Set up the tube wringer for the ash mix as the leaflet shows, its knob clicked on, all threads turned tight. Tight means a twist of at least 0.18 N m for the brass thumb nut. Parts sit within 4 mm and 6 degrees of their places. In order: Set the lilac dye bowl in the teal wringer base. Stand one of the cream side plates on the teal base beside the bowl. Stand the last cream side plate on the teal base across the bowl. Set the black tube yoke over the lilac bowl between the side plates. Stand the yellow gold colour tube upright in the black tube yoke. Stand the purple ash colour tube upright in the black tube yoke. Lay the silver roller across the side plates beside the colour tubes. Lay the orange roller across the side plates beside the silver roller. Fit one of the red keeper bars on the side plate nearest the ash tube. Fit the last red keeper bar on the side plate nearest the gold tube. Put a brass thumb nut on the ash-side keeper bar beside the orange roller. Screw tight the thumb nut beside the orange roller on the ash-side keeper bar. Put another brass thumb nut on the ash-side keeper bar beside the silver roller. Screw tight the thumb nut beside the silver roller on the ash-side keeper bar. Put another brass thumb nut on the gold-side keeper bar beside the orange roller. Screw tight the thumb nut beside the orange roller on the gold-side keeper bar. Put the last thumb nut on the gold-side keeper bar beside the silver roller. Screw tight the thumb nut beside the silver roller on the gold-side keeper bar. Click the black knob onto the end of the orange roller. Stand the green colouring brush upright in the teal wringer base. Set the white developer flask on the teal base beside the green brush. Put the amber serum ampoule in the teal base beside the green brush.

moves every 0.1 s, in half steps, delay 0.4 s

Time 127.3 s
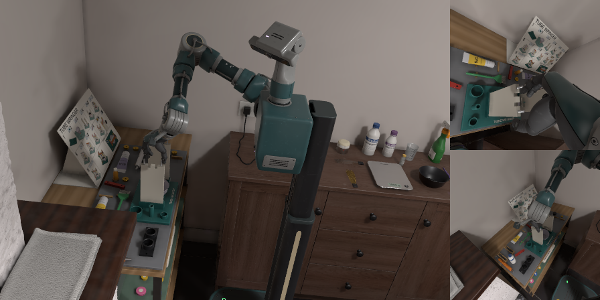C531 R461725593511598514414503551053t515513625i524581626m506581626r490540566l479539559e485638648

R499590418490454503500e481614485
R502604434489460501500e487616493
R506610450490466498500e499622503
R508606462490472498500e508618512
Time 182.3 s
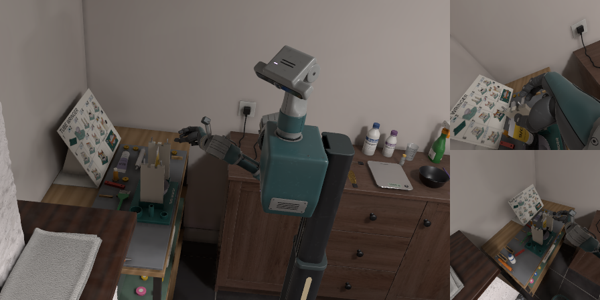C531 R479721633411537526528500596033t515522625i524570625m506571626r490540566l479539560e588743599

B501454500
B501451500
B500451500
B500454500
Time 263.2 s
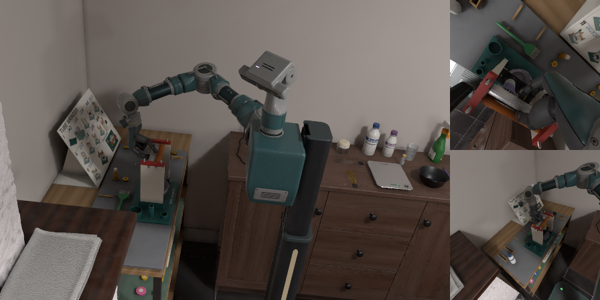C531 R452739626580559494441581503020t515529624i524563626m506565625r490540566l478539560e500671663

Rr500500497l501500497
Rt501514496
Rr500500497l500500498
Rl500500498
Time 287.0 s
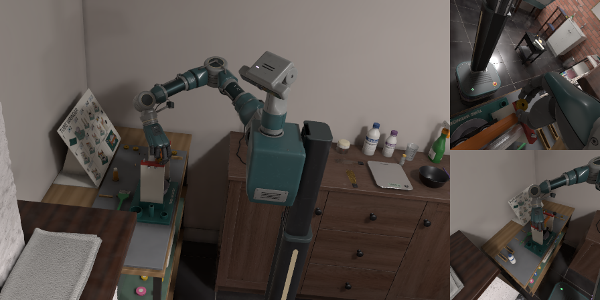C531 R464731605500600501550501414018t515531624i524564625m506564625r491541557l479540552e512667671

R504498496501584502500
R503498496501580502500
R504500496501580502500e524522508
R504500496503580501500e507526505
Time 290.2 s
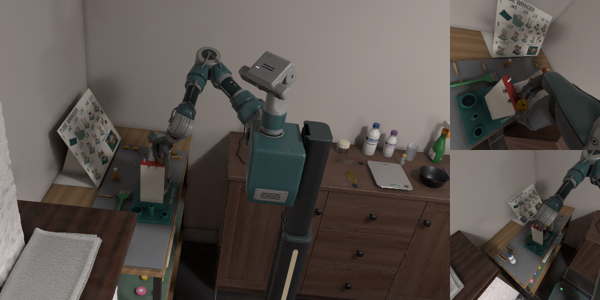C531 R465731605501600500441500581025t516528625i524568625m506568625r490543556l478542551e503654660

R501498497497410499500l500500503
R499500498497416499500r500500502l500500503
R498500501497420499500r500500502
R498500501497420499500r500500502l500500502
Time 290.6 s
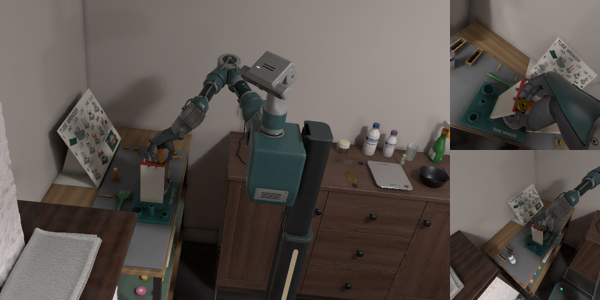C531 R465731605501600501400501506029t516525625i524568625m506569625r490541560l478540554e525665676

R499498498498420501500r500500502e498516501
R501498497498420501500l501500501e483518497
R501500497500414500500r500500501l501499501e465520493
R501500497500408500500
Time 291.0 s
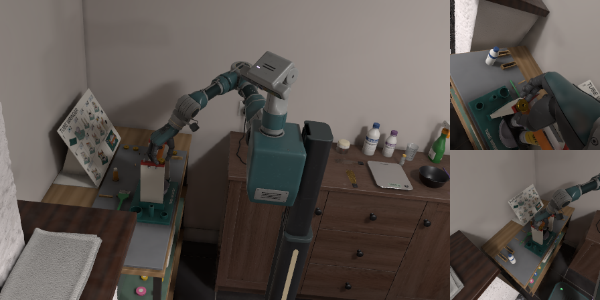C531 R465731605501600501415501447029t515525625i524569625m506569625r490541564l478540557e536672681

R501500497499402498500
R501498497499394498500
R500498496497388499500
R500498496497388499500
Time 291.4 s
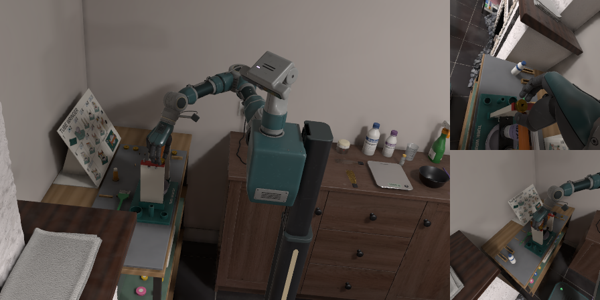C531 R464731606500600501459501409029t515525625i524569625m506569625r490541565l479540559e533675681

R502500495499388498500e413494448
R503500496500388500500e417486441
R503500496502388499500e424478438
R501498497502388499500
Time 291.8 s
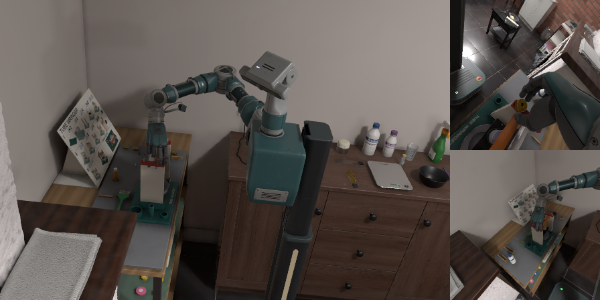C531 R464731605500600500532500405029t515525625i524569625m506569625r490540566l479539560e517676675

R501498497502388499500e445486445
R503500496500388500500e456460444
R504500498500388500500e467446447
R504498498500390500500e477448455
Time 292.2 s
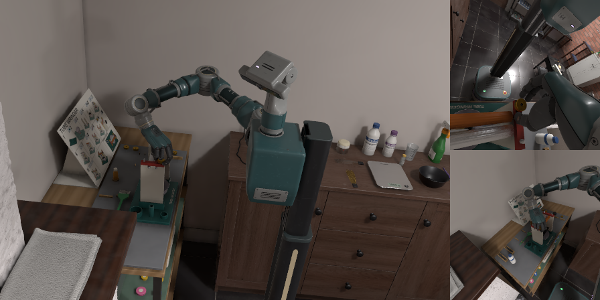C531 R464731605500600500590500457029t515525625i524569625m506569625r490540566l479539560e500673663

R504498498500418500500e489458470
R502498499502460499500
hold
hold
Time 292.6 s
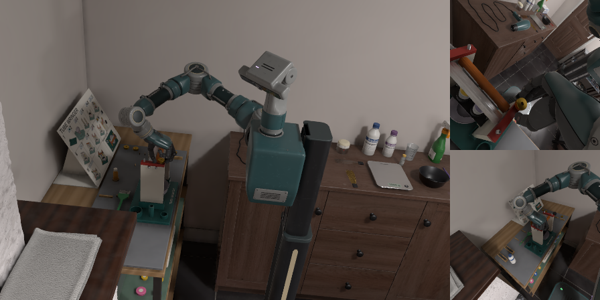C531 R464731604500600500593500536029t515525625i524569625m506569625r490540566l479539560e490666652

Rt500501500
R502500499499502503500t500506500i500495500m500495500
hold
R503500501498504501500t500506500i500495500m500495500
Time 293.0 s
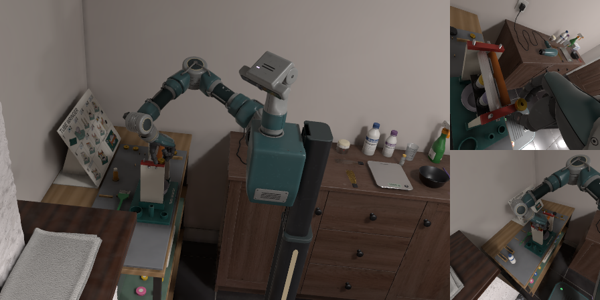C531 R464731605501600501573499568029t515525625i524569625m506569625r490540566l479539560e489661648

R502500499500508500500t500501500i500499500m500499500
R501500497500512500500t500505498i500498499m500498499
R501500497500518500500t501510497i499496499m500495498r500500497l500500497
R501500497500532500500t501513496i499494498m500493497l501500497
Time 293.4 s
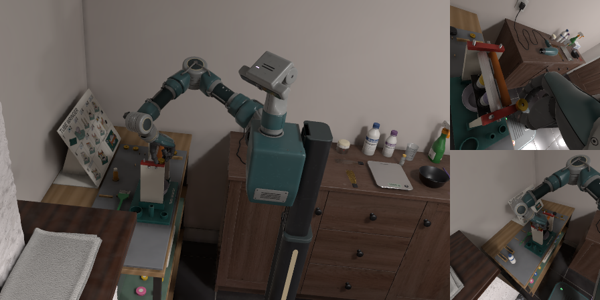C531 R464731605500600500574500567024t515528625i524567625m506567625r490540566l479539560e489661649

R502500499501550502500r500500497e508504512
R502500499501576502500t502512497r500500497l501501498
R502498499501596502500i499495499l500500498e526508534
R503500501498606501500t503512497r500500497l500500498
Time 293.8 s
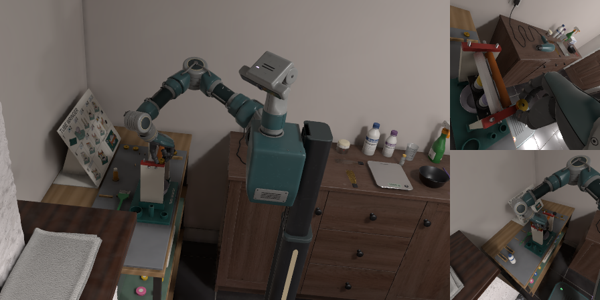C531 R464731605500600500579500561020t515530624i524565625m506566625r490540565l479539559e489661649

R503500501499608503500r500500497l500500498e546508551
R503500501500610500500
R502498499500610500500t503511497m499493498r500501497l500501498e565508557
R502500499501608502500
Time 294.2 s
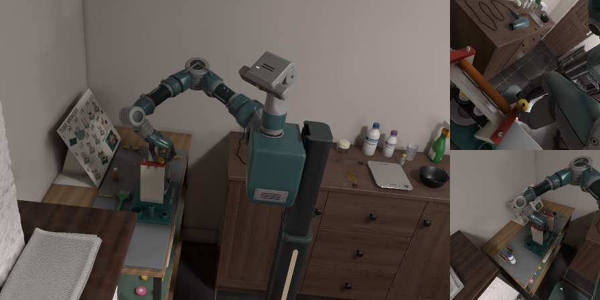C531 R464731605500600500599500514019t514531624i524564625m506565625r490540561l479540555e492663653

R504500498501608502500e583528561
R504500500501610502500i499494498r499501499l500501499
R504500500499610503500
R504500498501606502500e590512540
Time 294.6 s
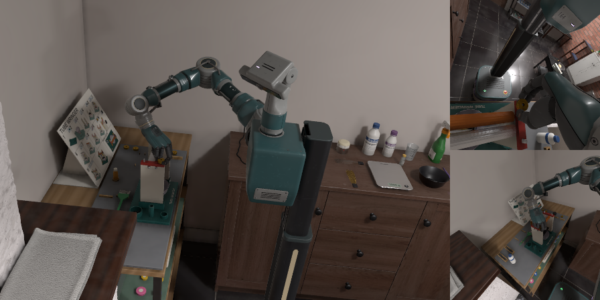C531 R464731606500600500580500439019t515531624i524565625m506565625r491541558l479540553e504665665

R503500496500600500500r500502499
R503498496500592500500
R503500496499584503500
R504500496501580502500
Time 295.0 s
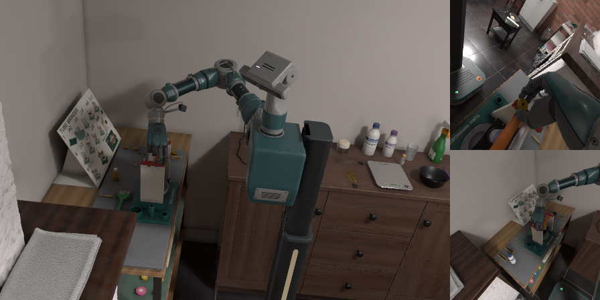C531 R464731606499600500513500401018t515531624i524565625m506565625r490542556l478541552e522670676

R504500496500580500500e524526508
R503500496500580500500
R503500496500582500500e490514498
R503500496501586502500
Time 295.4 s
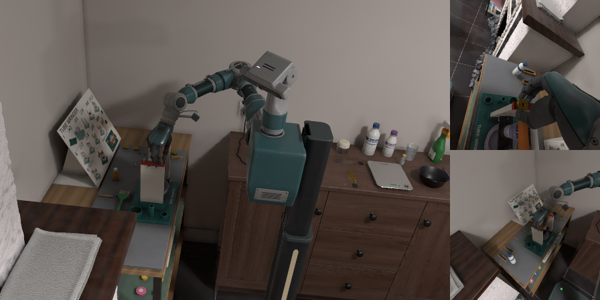C531 R464731606499600500449500414018t516531624i524565625m506564625r490543556l478541551e535672681

R503500496503590501500
R501500497502596499500
R500500496500602500500
R500500496503606501500e382462439
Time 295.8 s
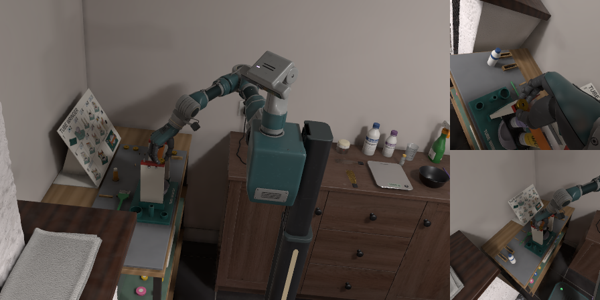C531 R465731606500600499410500456018t515531624i524565625m505564625r490543556l478541551e537675682

R501500497503610501500
R501500497502612499500e393474422
R501500497502610499500e411460417
R501500497504610498500e429432413
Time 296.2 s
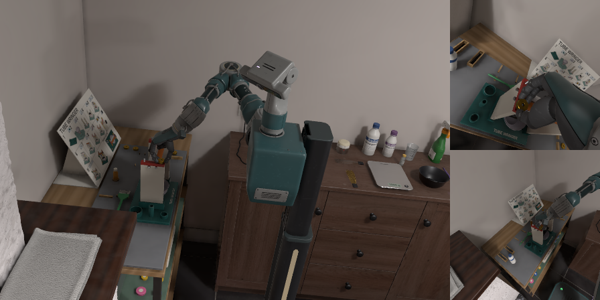C531 R465731605500600499402500522018t515531624i524565625m505564625r490543556l478541551e521671676

R502500499504610498500e449436421
R502498499502580499500e471460447
R502498499501538497500
Rt501511497m501494498
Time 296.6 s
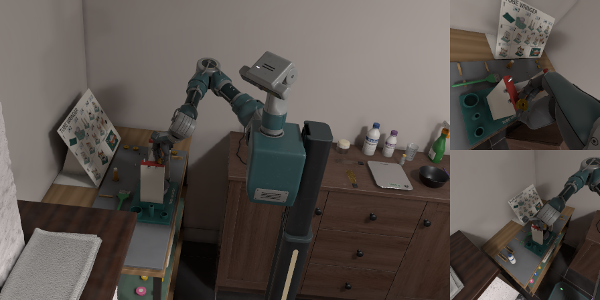C531 R465732605499600498446501584018t515531624i524564625m505564625r490543556l478541551e499664661

hold
hold
R503498496500496500500t501508498i499496499m500496498
R503498496500490500500t500502500i500499500m500499500
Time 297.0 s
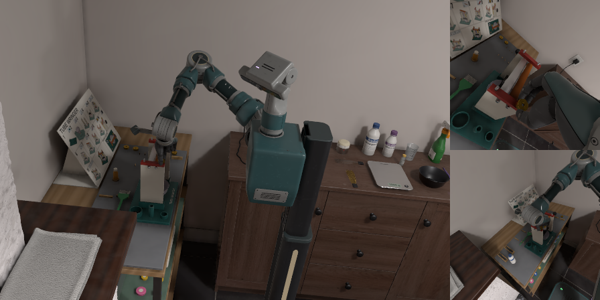C531 R464732605499600500497500600018t515531624i524564625m505564625r490543556l478541551e492655650

R503498496500476500500t500499500i500501500m500501500
R504498498500456500500t500499500i500501500m500501500
R504500498500428500500t500498500i500502500m500502500e532496533
R504500500500404500500t500498500i500502500m500502500
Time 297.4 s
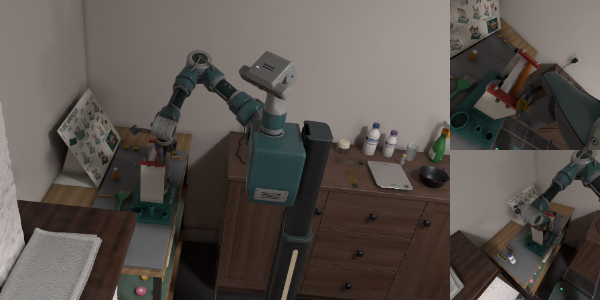C531 R465732605500600500498500600019t515531624i524565625m507565625r490543556l478541551e492655650

R504498500500392500500t500497500i500503500m500503500e574508570
R504498500500388500500t500497500i500501500r500499502l500499502
R504498498500388500500r500496504l500499504e609562595
R502500499500390500500t500498500r500499505l500499503
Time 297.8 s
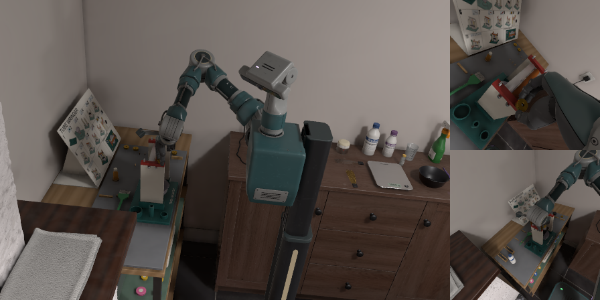C531 R465732605500600499467501594023t515529625i524567625m506566625r490543556l478541551e496654653

R500500500500396500500i500501500r500499503l501499505
R502498499498402501500r500500502
R501498497498410501500r500500502l501499503
R500500500497416499500r500500502l500500502e558526518
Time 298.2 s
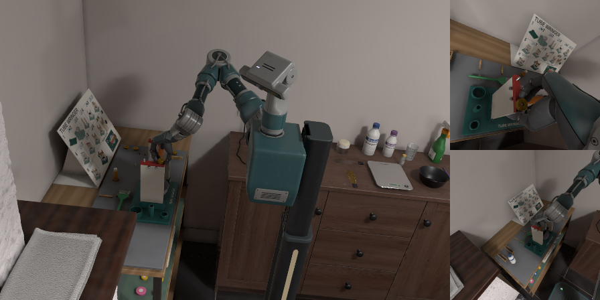C531 R465731605500600500409500543028t515525625i524569625m506569625r490542558l478541553e514660670

R500500500497420499500r500500502
R497498499498420501500r500500502l500500501e520520508
R499498498498420501500r500500502
R499500498500418500500r500500502e481518498
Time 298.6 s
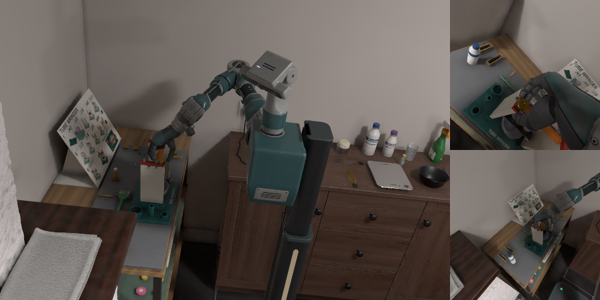C531 R465731605500600501404500473030t515524625i524569625m506569625r490541562l479539558e534671681

R499498498500412500500e463524494
R501500497499406498500
R501500497499398498500
R503500496500392500500
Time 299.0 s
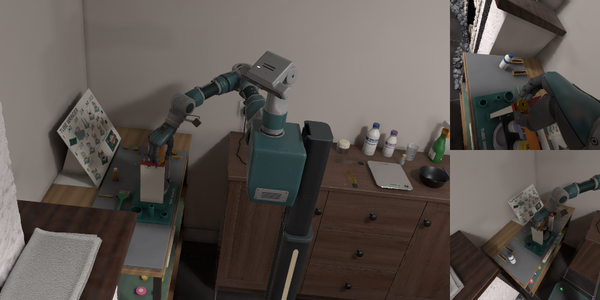C531 R465731606500600500434500425030t515524625i524569625m506569625r490541564l478539559e537674682

R502498495498390501500e413494461
R500498496498388501500
R501500497500388500500e412488446
R503500496502388499500
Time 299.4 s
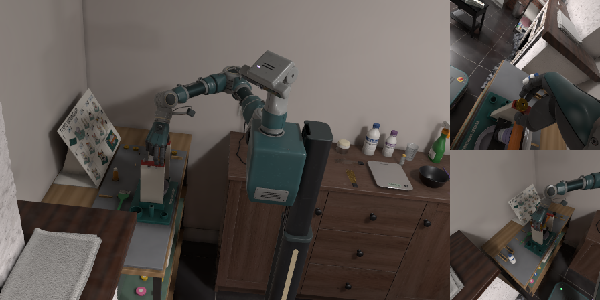C531 R464731606500600500494500400030t515524625i524569625m506569625r490541566l478539560e526677679

R503498496502388499500e425484439
R501500497502388499500
R501500497501388502500e445480445
R503500496501388502500e458460447
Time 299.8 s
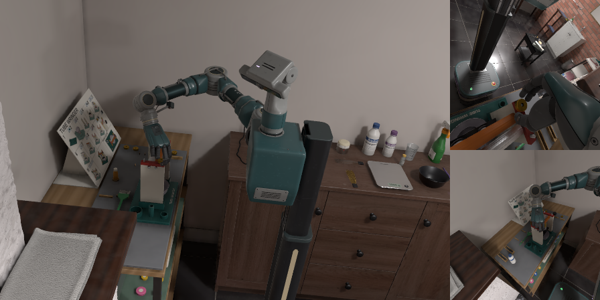C531 R464731605499600499568500427030t515524625i524569625m506569625r490541566l478539560e508675670

R504498498503388501500e468442449
R504498498503390501500e480450461
R504498498502422499500
R502498499502464499500e495490491
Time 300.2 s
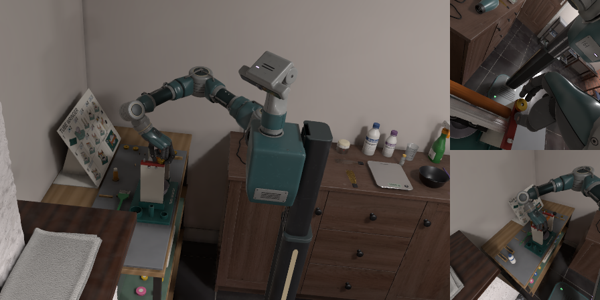C531 R464731605500600499599500488030t515524625i524569625m506569625r490541566l478539560e494672658

R500500500500492500500
hold
hold
hold
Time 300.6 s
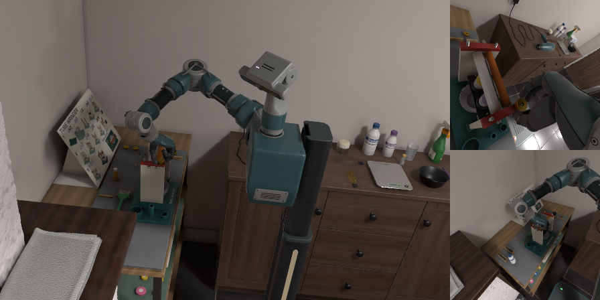C531 R464731605499600500576501565030t515524625i524569625m506569625r490541566l478539560e489663650

R503498496500502500500t500505500i500497500m500496500
R502498495t500506500i500496500m500495500
R502500495500504500500t500506500i500496500m500495500
R503500496500508500500t500505500i500496500
R502500499500512500500t500501499i499500500m500499499
